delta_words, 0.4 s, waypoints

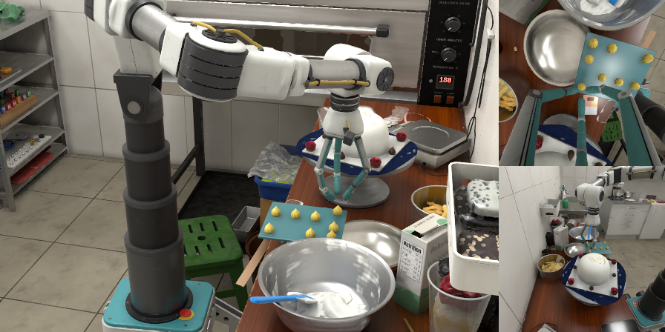R 190 705 1240, 0 100 0, -87 0 49, 19, tips 0 -16 200, 14 8 200, -14 8 200. Base. Camera 1628, 0 46 89, 100 1 0

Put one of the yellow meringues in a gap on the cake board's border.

R down 14 near 1 tipaway 0 open 1t500499500i501500500m499501500 B500500500
